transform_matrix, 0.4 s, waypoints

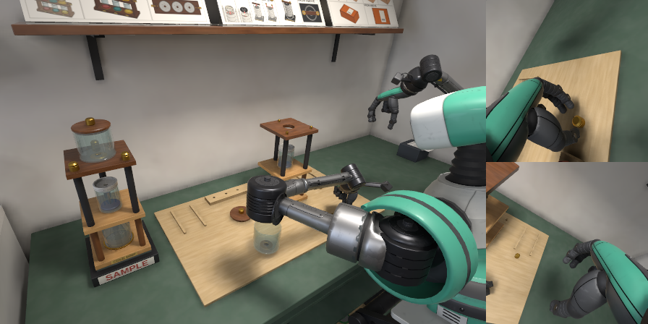R 436 -249 350, 0 0 -100, 98 -17 0, 64, tips 15 7 125, 24 86 125, 7 87 125, -10 40 66, -22 39 59. L 404 -111 55, 3 -5 -100, -63 77 -6, 32, tips 14 -23 125, 24 -70 126, 6 -71 126, -10 -40 66, -21 -39 59. Base. Camera -79 665 660, 74 -48 -46, -54 -84 2
right matrix: 0.173 0.985 -0.002 0.436 0.985 -0.173 -0.002 -0.249 -0.003 -0.001 -1.000 0.350; gripper: 0.064; thumb: 0.015 0.007 0.125; index: 0.024 0.086 0.125; middle: 0.007 0.087 0.125; ring: -0.010 0.040 0.066; little: -0.022 0.039 0.059
left matrix: -0.776 -0.630 0.034 0.404 -0.630 0.775 -0.049 -0.111 0.004 -0.059 -0.998 0.055; gripper: 0.032; thumb: 0.014 -0.023 0.125; index: 0.024 -0.070 0.126; middle: 0.006 -0.071 0.126; ring: -0.010 -0.040 0.066; little: -0.021 -0.039 0.059
base: 0.000 0.000 0.000

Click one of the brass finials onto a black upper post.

right matrix: 0.173 0.985 -0.002 0.436 0.985 -0.173 -0.003 -0.249 -0.003 -0.002 -1.000 0.350; thumb: 0.015 0.008 0.125; middle: 0.007 0.086 0.125; little: -0.021 0.039 0.058
left matrix: -0.782 -0.623 0.035 0.404 -0.624 0.780 -0.048 -0.111 0.002 -0.060 -0.998 0.032; thumb: 0.015 -0.023 0.125; index: 0.024 -0.071 0.126
